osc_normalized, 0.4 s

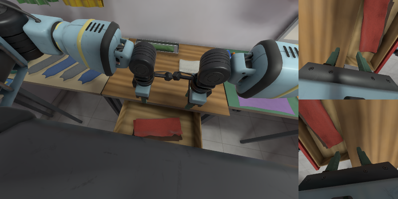R 444 -121 845, 8 -1 -100, 100 -3 8, 52. L 443 71 842, 8 1 -100, -100 1 -8, 52. Base. Head 10 60. Camera 197 11 1240, 49 9 -87, 17 -98 0

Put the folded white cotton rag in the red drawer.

[0.388, -0.099, 0.021, 0.001, 0.015, 0.000, 0.10, 0.405, -0.072, 0.017, 0.001, 0.014, 0.000, 0.11, 0.000, 0.000, 0.000, 0.000, 0.000]
